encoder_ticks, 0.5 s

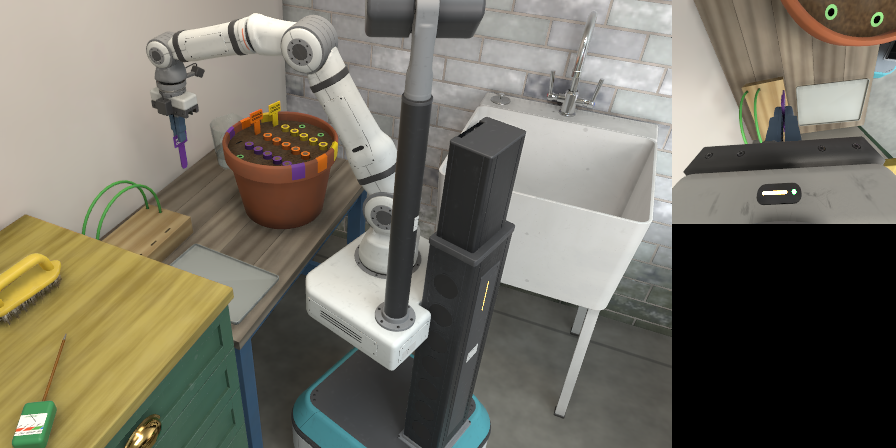R joints -19 25 82 0 73 98, 597 192 311, 0 1 -100, -98 -20 -1, 3. Torso joints 387. Base. Camera -576 920 1046, 52 -60 -61, -75 -67 1
1826,2332,2977,2053,2878,3161,3,387,0,0,2048

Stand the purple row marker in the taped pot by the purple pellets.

1961,2277,2993,2052,2917,3112,0,387,0,0,2048
